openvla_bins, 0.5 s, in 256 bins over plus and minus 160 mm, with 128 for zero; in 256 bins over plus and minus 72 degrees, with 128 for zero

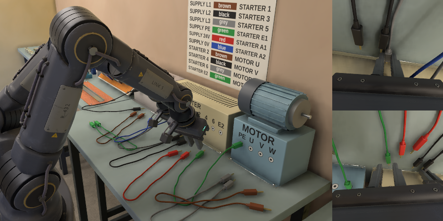R 92 105 940, 30 63 71, -81 -23 54, 21. L 59 77 1125, 37 67 65, -67 -29 68, 13. Base. Camera 526, 0 -92 -39

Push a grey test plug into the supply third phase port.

128 128 128 128 128 128 49 118 119 114 128 128 128 0 128 128 128
